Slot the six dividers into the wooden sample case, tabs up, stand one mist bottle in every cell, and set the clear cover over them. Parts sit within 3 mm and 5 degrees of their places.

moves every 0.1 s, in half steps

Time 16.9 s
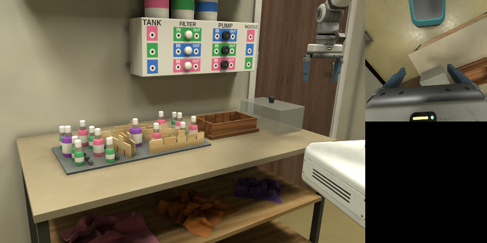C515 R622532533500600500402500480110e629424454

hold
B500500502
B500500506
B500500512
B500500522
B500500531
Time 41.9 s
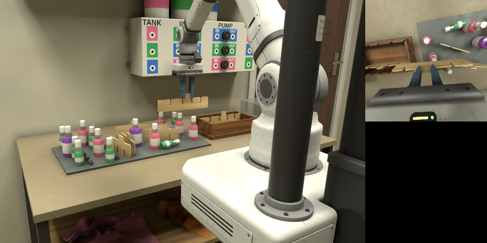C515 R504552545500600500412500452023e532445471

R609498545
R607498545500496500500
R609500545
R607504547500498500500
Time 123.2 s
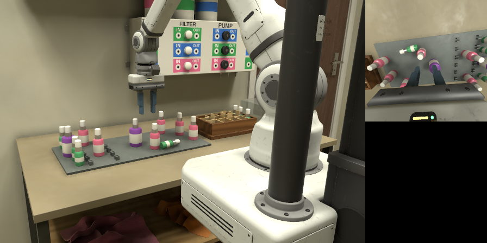C515 R467558504500600500414500449032e515438452

R404502438
R404502438
R404504438
R404504438
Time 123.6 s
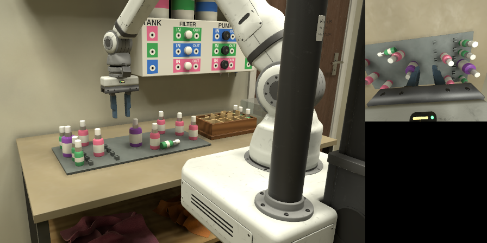C515 R445559489500600500414500449032e505441447

R404504438
R404504438
R406508438
R412516444
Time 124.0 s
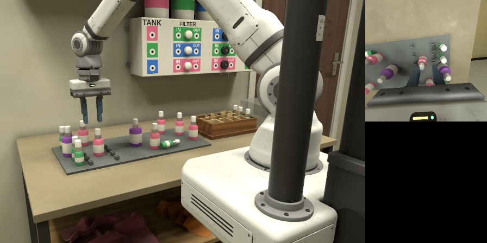C515 R426560476500600500414500449032e494447442

R422524449
R446530466
R469528480
R489518493
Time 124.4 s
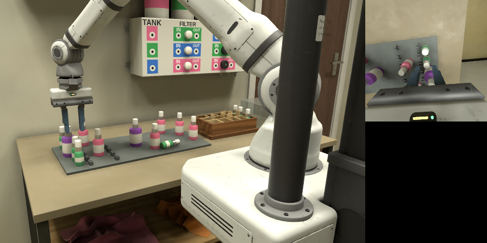C515 R416566470500600500414500449032e486453440

R496506496
hold
hold
hold
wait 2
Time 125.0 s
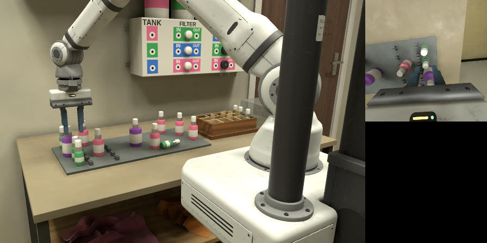C515 R416567470500600499414500449032e485454440

R502516502502500500500
R502532502
R502538500
R500528500
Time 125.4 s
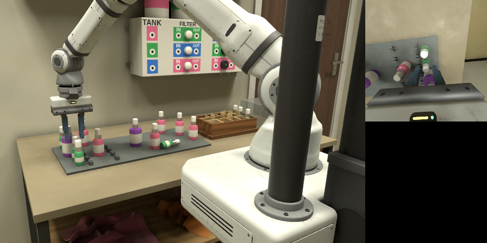C515 R416572470500600500414500449032e483456440

R502514500
hold
hold
R500500500500500500468
hold
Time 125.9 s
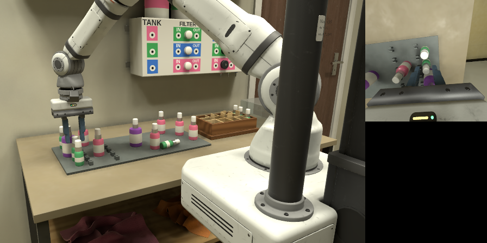C515 R416573470500600500414500449032e483457441

hold
hold
hold
hold
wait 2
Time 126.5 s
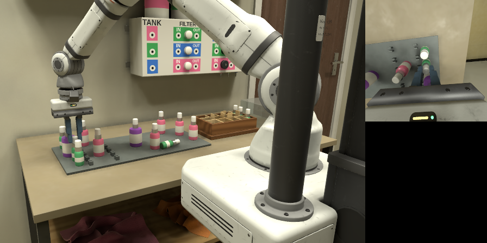C515 R416574470500600500414500449017e483457441

R500476500
R500450500
R500420500
R504406504
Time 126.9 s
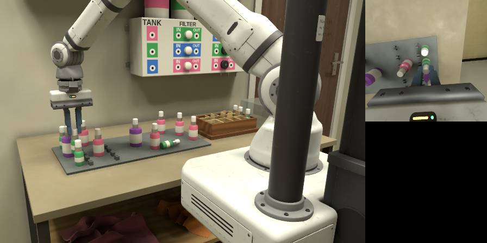C515 R416565470500600500414500449017e486453439

R521410517
R540424533
R564446552
R578464565
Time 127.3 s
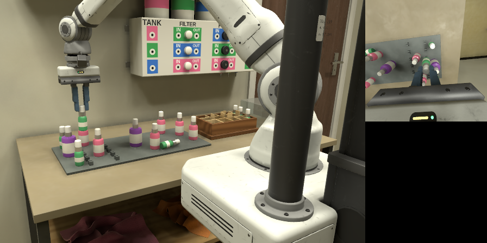C515 R423549476500600500414500449017e495444439

R587482572
R589492574
R589498574
R589498572
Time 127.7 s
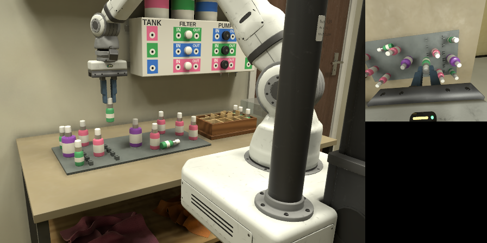C515 R441547491500600500414500449017e506440445

R589496572
R589496574
R589496574
R589496574
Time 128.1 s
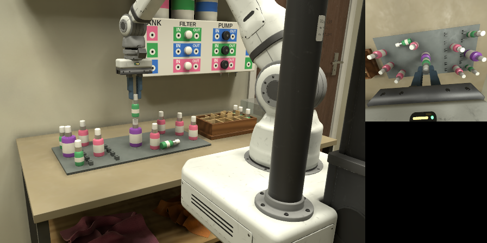C515 R459546507500600500414500449017e514438450

R589496572
R589498572
R589498574
R589498574
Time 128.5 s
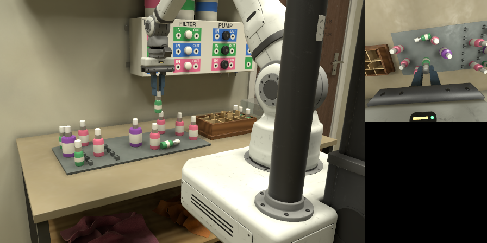C515 R477546522500600500414500449017e522438457

R589496574
R589496572
R589496574
R589498574
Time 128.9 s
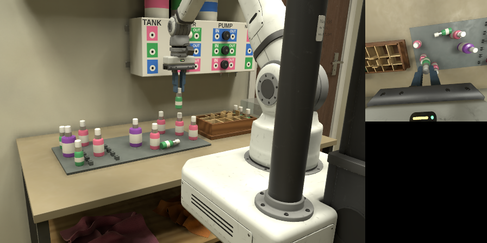C515 R495545537500600500414500449017e529440464

R589498574
R587496574500500500500
R589496572
R589496574
